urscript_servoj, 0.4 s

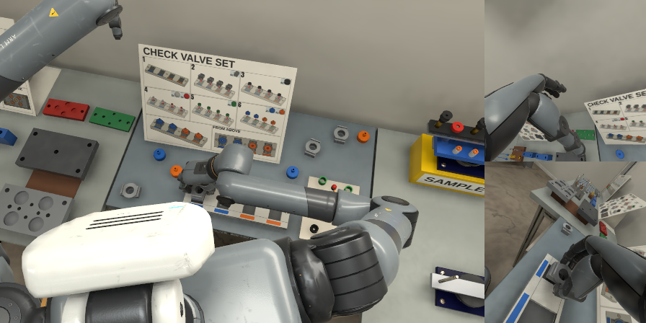R joints 16 45 -58 119 37 -50 0, 408 -32 55, -1 0 -100, 42 91 0, 39, tips 18 18 124, 26 73 125, 6 73 124, -14 43 57. L joints 84 46 -50 101 62 -97 65, 624 47 506, 0 0 -100, -100 0 0, 96, tips 17 13 122, 29 -106 123, 6 -107 125, -18 -107 121. Torso joints 798. Camera 24 -73 1032, 41 -9 -91, -21 -98 0
servoj([0.2790, 0.7893, -1.0069, 2.0787, 0.6486, -0.8643, -0.0077]) # right
rq_move(153) # right
set_thumb([0.018, 0.018, 0.124]) # right
set_index([0.026, 0.073, 0.125]) # right
set_middle([0.006, 0.073, 0.124]) # right
set_ring([-0.014, 0.043, 0.057]) # right
servoj([1.4614, 0.7998, -0.8810, 1.7556, 1.0762, -1.6886, 1.1276]) # left
rq_move(0) # left
set_thumb([0.017, 0.013, 0.122]) # left
set_index([0.029, -0.106, 0.123]) # left
set_middle([0.006, -0.107, 0.125]) # left
set_ring([-0.018, -0.107, 0.121]) # left
set_torso([0.798])

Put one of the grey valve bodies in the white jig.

servoj([0.2571, 0.7673, -1.0135, 2.0594, 0.5953, -0.8515, 0.0137]) # right
rq_move(193) # right
set_thumb([0.019, 0.029, 0.123]) # right
set_index([0.026, 0.068, 0.124]) # right
set_middle([0.006, 0.068, 0.123]) # right
set_ring([-0.013, 0.043, 0.057]) # right
servoj([1.4617, 0.7997, -0.8809, 1.7567, 1.0762, -1.6896, 1.1286]) # left
